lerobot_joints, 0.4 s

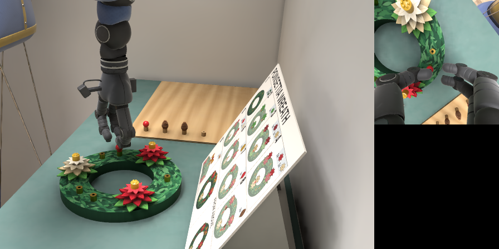R joints 100 57 -120 127 -70 -8 32, 561 -325 52, 0 0 -100, -59 81 0, 19, tips 0 -21 156, 15 21 160, -15 21 160. Torso joints 757. Base. Camera 798 -1171 476, -8 92 -40, 99 10 3
{"j1.pos": 100.5, "j2.pos": 56.7, "j3.pos": -120.0, "j4.pos": 127.3, "j5.pos": -69.9, "j6.pos": -8.1, "j7.pos": 31.6, "grip.pos": 12, "thumb_x.pos": 0.0, "thumb_y.pos": -20.6, "thumb_z.pos": 155.6, "index_x.pos": 15.2, "index_y.pos": 20.8, "index_z.pos": 160.2, "middle_x.pos": -15.2, "middle_y.pos": 20.6, "middle_z.pos": 160.0, "t1.pos": 756.9, "forward.pos": 0.0, "left.pos": 0.0, "turn_left.pos": 0.0}

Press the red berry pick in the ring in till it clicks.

{"j1.pos": 99.6, "j2.pos": 56.7, "j3.pos": -120.1, "j4.pos": 126.6, "j5.pos": -69.2, "j6.pos": -8.5, "j7.pos": 31.0, "grip.pos": 13, "thumb_x.pos": 0.0, "thumb_y.pos": -22.6, "thumb_z.pos": 159.6, "index_x.pos": 15.2, "index_y.pos": 20.9, "index_z.pos": 160.1, "middle_x.pos": -15.2, "middle_y.pos": 21.0, "middle_z.pos": 159.9, "t1.pos": 756.2, "forward.pos": 0.0, "left.pos": 0.0, "turn_left.pos": 0.0}
